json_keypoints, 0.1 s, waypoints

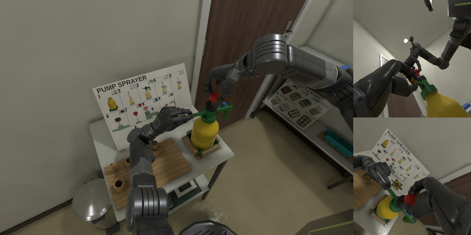R 481 -159 305, 0 0 -100, 98 19 0, 29, tips 16 24 124, 24 68 125, 6 68 125, -10 43 56, -22 42 51. L 496 -70 221, -15 -99 0, 17 -2 -99, 8, tips 15 -35 125, 24 -57 126, 7 -58 126, -10 -43 56, -22 -42 51. Base. Camera 165 182 703, 55 -33 -76, -48 -88 3
{"right": {"points": [480.5, -158.4, 425.0, 456.9, -163.2, 305.0, 504.7, -154.0, 305.1], "thumb": [15.6, 24.0, 123.9], "index": [24.2, 67.8, 125.2], "middle": [5.8, 67.7, 125.2], "ring": [-9.9, 43.0, 56.1], "little": [-22.0, 42.1, 50.7]}, "left": {"points": [513.8, 48.6, 221.4, 498.0, -70.3, 207.3, 493.2, -69.7, 234.8], "thumb": [14.5, -34.6, 124.6], "index": [24.0, -56.7, 125.5], "middle": [6.7, -58.1, 125.5], "ring": [-10.2, -42.8, 55.9], "little": [-21.8, -41.6, 50.9]}, "base": [0.0, 0.0, 0.000]}

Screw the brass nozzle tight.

{"right": {"points": [480.5, -158.4, 425.0, 463.5, -161.8, 305.0, 497.5, -155.6, 305.0], "thumb": [16.5, 37.0, 120.8], "index": [23.8, 60.9, 124.0], "middle": [6.3, 61.3, 122.9], "ring": [-10.0, 43.2, 56.0], "little": [-21.7, 42.1, 50.6]}, "left": {"points": [513.5, 48.3, 220.9, 497.6, -70.6, 207.3, 493.1, -70.0, 233.6], "thumb": [14.5, -35.6, 124.6], "index": [24.0, -57.7, 125.6], "middle": [6.7, -59.1, 125.5], "ring": [-9.6, -41.6, 56.9], "little": [-21.4, -41.6, 50.9]}, "base": [-0.1, -0.1, 0.000]}
